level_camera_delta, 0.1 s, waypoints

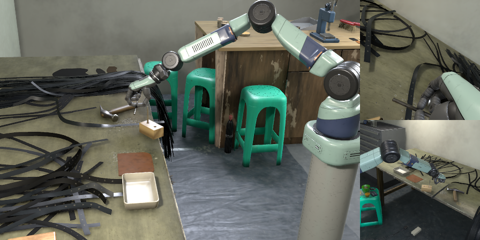R -159 685 1615, -16 98 -11, -99 -16 -1, 0, tips 18 37 106, 19 53 108, 7 44 67, -10 41 60, -21 40 55. Camera 767, 1 41 91, 100 -3 0

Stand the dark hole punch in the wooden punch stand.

R500472501522492504501t500502499i500497499m500500500r500499500l501500501
